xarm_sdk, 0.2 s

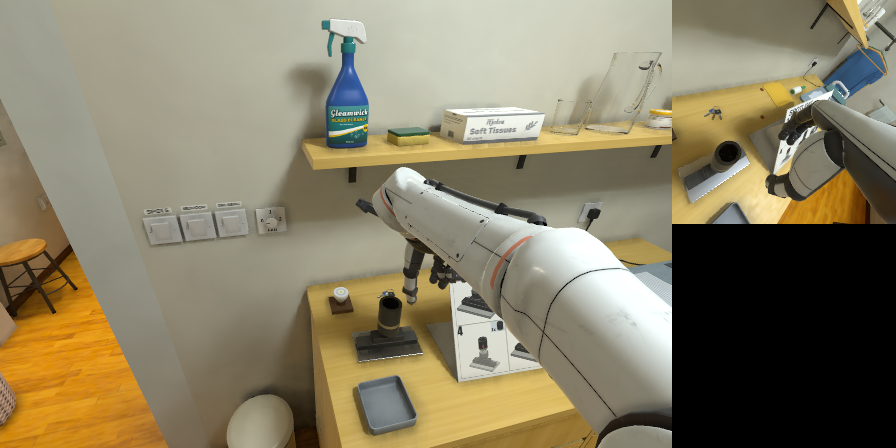R 602 88 1145, 0 0 -100, 76 -65 0, 71, tips 22 20 177, 33 112 178, 9 113 178, -14 57 93, -30 55 84. Base. Camera 30 176 1599, 86 18 -48, 20 -98 0
arm.set_servo_cartesian([602.1, 88.4, 1145.2, 179.9, 0.0, 49.6])
arm.set_gripper_position(445)
arm.move_thumb(21.6, 20.2, 176.5)
arm.move_index(33.4, 112.4, 178.1)
arm.move_middle(9.3, 113.2, 178.0)
arm.move_ring(-14.0, 57.0, 93.4)
arm.move_little(-30.4, 55.4, 84.5)
base.move(0.0, 0.0, 0.0)

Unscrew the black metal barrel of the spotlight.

arm.set_servo_cartesian([616.5, 107.4, 1131.4, 179.9, 0.1, 40.5])
arm.set_gripper_position(424)
arm.move_thumb(21.6, 20.8, 176.5)
arm.move_index(33.4, 111.9, 178.1)
arm.move_middle(9.3, 111.6, 178.0)
arm.move_ring(-14.0, 57.1, 94.1)
arm.move_little(-29.9, 55.3, 84.6)
base.move(0.1, -0.1, 0.0)
